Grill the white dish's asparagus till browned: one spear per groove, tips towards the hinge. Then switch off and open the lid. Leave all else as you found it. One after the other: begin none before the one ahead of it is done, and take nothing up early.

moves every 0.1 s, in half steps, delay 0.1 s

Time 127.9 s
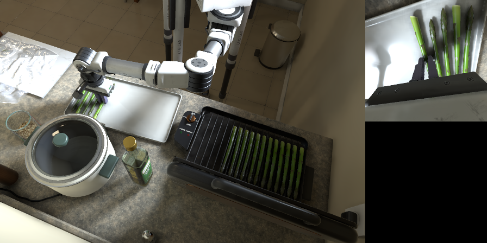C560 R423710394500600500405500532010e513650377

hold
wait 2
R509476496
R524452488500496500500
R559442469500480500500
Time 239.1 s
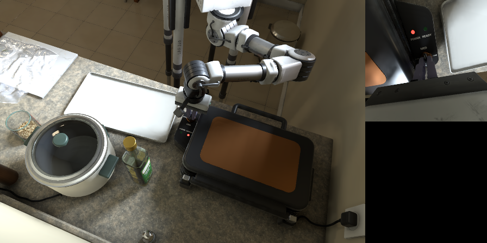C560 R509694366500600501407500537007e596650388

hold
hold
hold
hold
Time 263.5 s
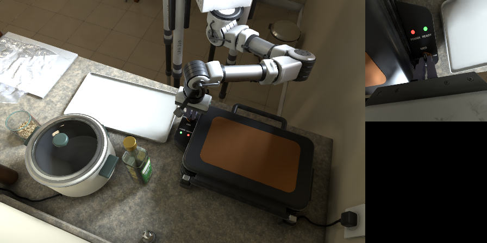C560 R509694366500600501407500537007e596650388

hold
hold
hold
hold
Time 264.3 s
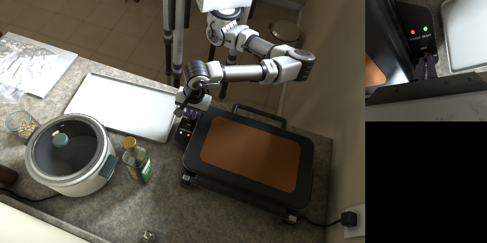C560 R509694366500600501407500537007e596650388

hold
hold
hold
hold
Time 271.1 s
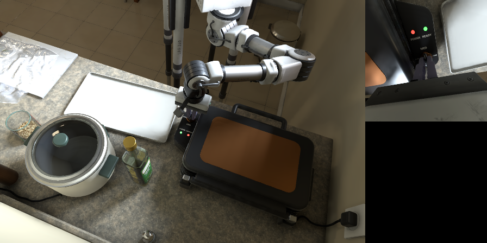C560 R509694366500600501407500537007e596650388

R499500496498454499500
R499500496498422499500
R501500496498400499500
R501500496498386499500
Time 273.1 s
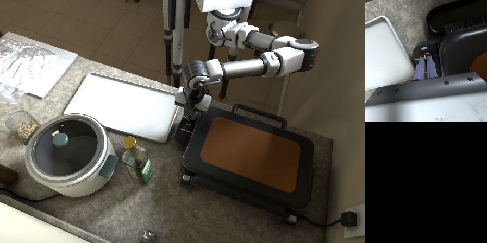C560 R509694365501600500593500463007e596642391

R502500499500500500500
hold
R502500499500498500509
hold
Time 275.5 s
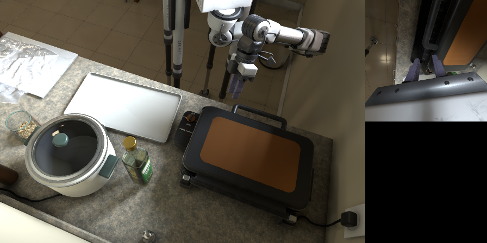C560 R552678376482586453498452412032e632670437

R602508480461556476500
R607512477468544480500
R584522475481526486500
R551526475
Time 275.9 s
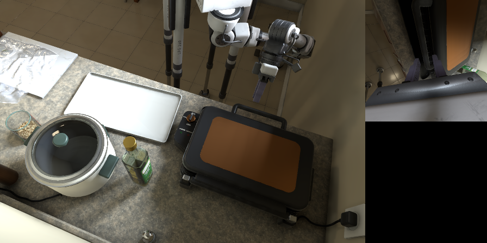C560 R569680372477579443472439426032e633693452

R521522483
hold
hold
hold
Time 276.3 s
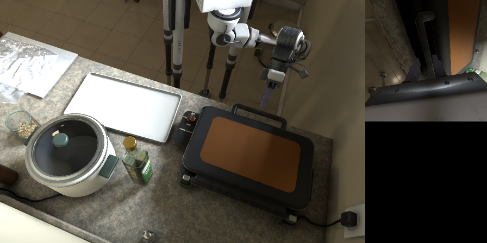C560 R572683370478579443470439427032e632696453

hold
R494516486500500500497
R489532474500500500495
R485540466
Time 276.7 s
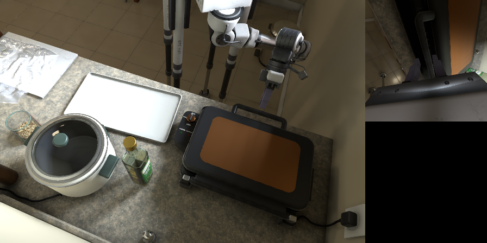C560 R571686367478579443470439427032e632697451

R488536469
R491524481
hold
hold
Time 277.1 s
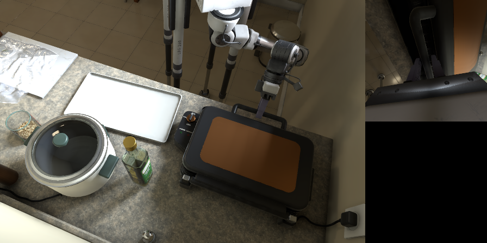C560 R569691363478579443470439427027e631700449

R500498500500500500489
hold
hold
R501502502
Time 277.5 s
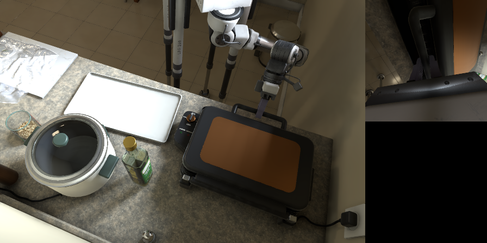C560 R569690363478579443471439427018e631700449

hold
hold
R500478500500500500500
R499450498
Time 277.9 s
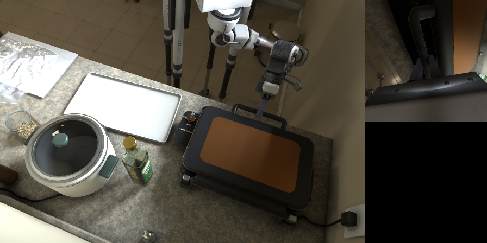C560 R569690363478579443471439427018e631699449

R496410493496500501500
R492386483493500502500
R487370471493502502500
R483366460493502502500
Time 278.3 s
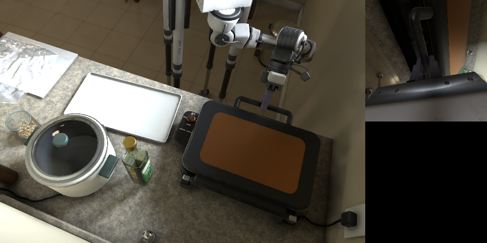C560 R568670361477578442471437427018e633683441

R478368448491500502500
R473376436491500504500
R469382427491500504500
R466388417491502504500
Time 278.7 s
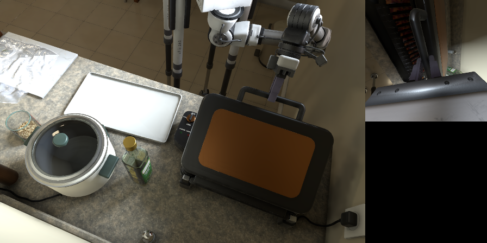C560 R564646350476576439472434430018e629662429

R462396410491502502500
R459406403491500502500
R457414396491500504500e438436426
R455422391491500504500e431444424
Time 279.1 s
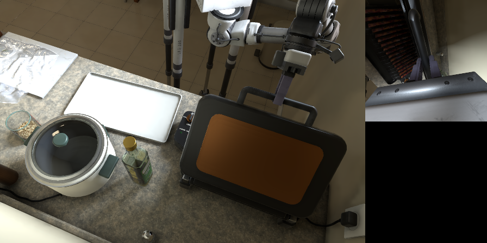C560 R556625329475572436473431433018e618646415

R452434384
R452444380493500502500
R452454378491500504500
R453464376491500504500
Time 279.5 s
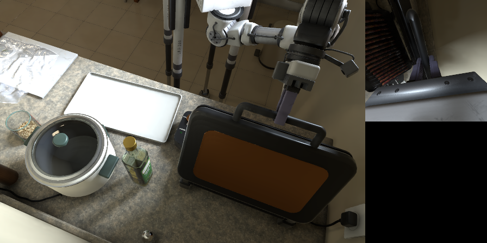C560 R547615309474570434474429435018e602636400

R453476374491500504500
R453488374
R455498381493500502500
R461506391493500502500
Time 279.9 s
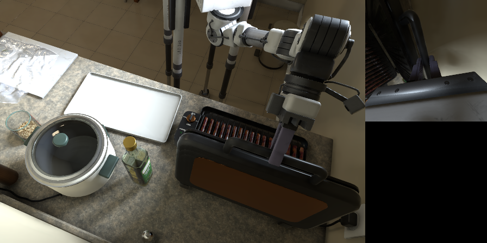C560 R537612285472567432475426437018e581631388

R471510414493500502500
R481510443
R494506471496498501500
hold
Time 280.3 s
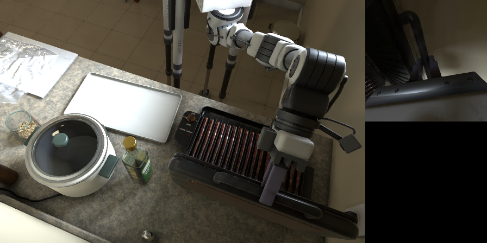C560 R532614272472565430475424440018e568630383

hold
hold
R504500499500500500514
hold
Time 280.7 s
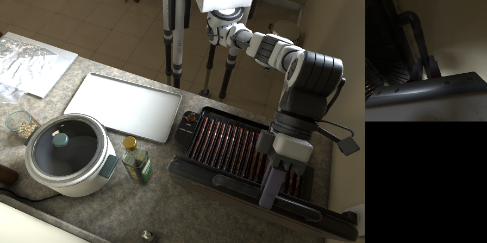C560 R532614272472565429475424440018e568631383

hold
hold
hold
hold
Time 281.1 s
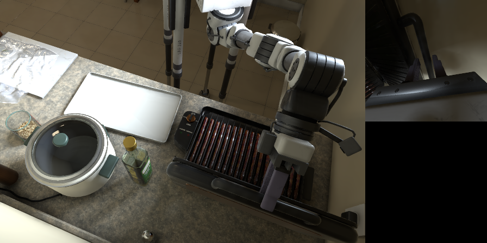C560 R533614272472565429476424440032e568631383

R505492512
R513474533
R525464564500500500509
R533470593e589512530
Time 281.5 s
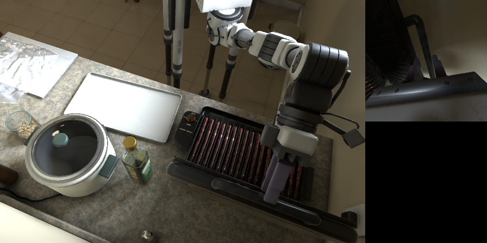C560 R535610278472565429476424440032e574629386

R541486610502500501528e605532535
R546500615e607538541
R542508606502500501524e593532546
R535508589e573524542
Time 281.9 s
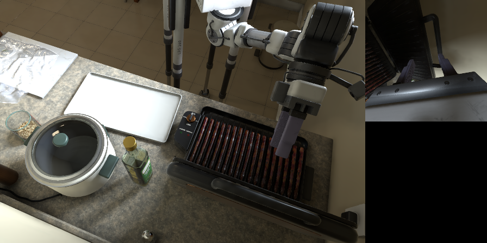C560 R544608300472564429476423440070e594636394

R522506561e544516527
R511504528
hold
hold
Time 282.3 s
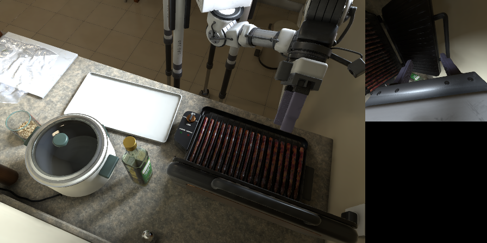C560 R547609307472565429476424440070e600638398

hold
hold
hold
hold
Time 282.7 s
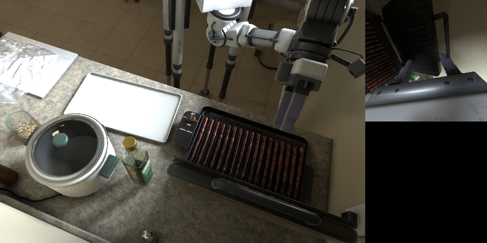C560 R547609307472565429476424440070e600638398

hold
hold
hold
hold
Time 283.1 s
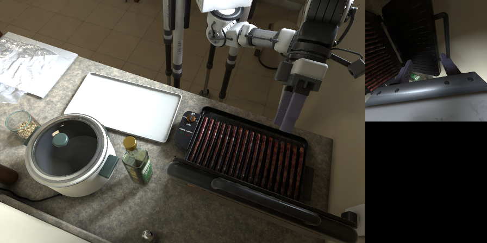C560 R547609307472565429476424440070e600638398

hold
hold
hold
hold
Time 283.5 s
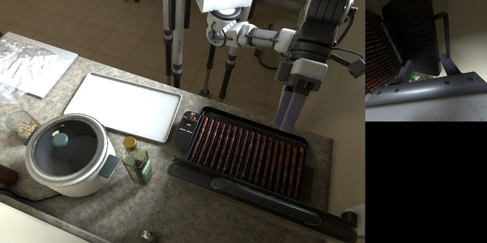C560 R547609307472565429476424440070e600638398

hold
hold
hold
hold
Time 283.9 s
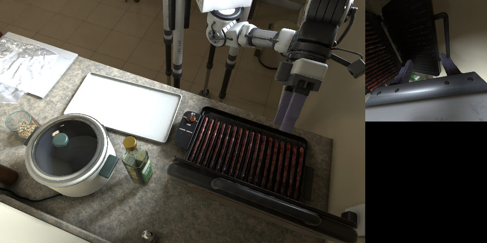C560 R547609307472565429476424440070e600638398

done
